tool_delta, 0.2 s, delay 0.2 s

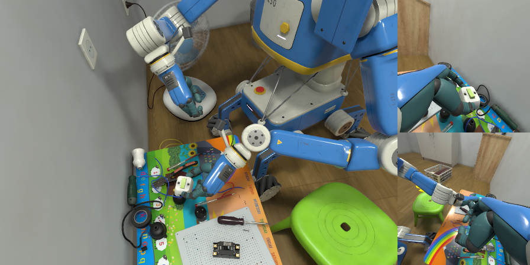R -48 489 489, 46 87 19, 8 17 -98, 4, tips 18 34 106, 18 61 108, 6 44 74. L -100 616 321, -83 54 15, 16 -2 99, 25, tips 14 -19 124, 15 -73 125, 6 -44 63. Base. Camera 950, -9 77 63, 99 11 0

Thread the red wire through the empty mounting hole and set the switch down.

R474566572497474477501t500500500i499500500m500500500 L483470437470504518486t502489498i501511498m500499500 B500500500
